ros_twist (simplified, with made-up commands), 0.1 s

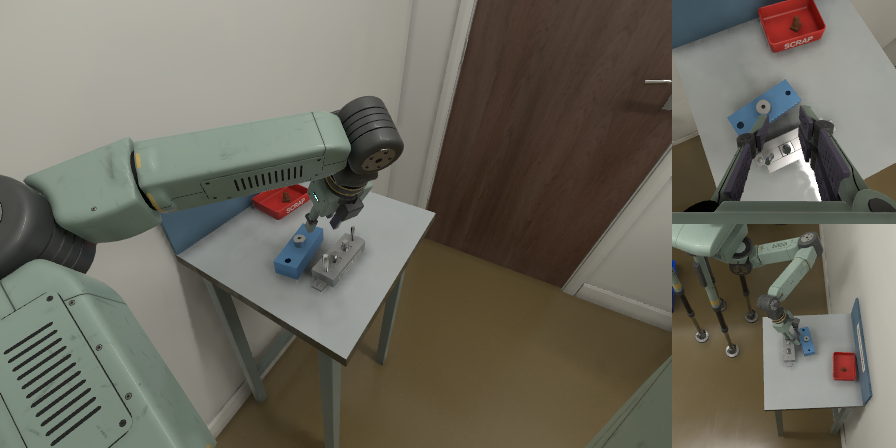R 628 -250 108, 50 1 -86, 4 -100 1, 38. Base. Camera 230 -44 461, 67 -40 -63, -51 -86 0

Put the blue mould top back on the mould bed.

twist: {linear: {x: 0.029, y: 0.096, z: -0.017}, angular: {x: 0.04, y: -0.14, z: -0.46}}
gripper: {position: 0.038}
cmd_vel: {linear: {x: 0.000, y: 0.000}, angular: {z: 0.00}}
